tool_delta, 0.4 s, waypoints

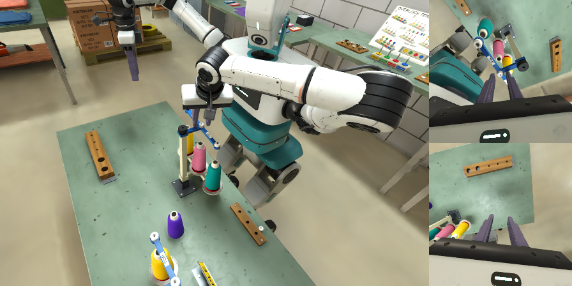R -276 450 813, 0 100 0, -21 0 98, 40. L -12 465 567, -10 92 39, -98 -2 -20, 31. Base. Camera 1499, 4 70 71, 100 -6 0

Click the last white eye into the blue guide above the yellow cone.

R500500500 L480501454500500500500 B500500500
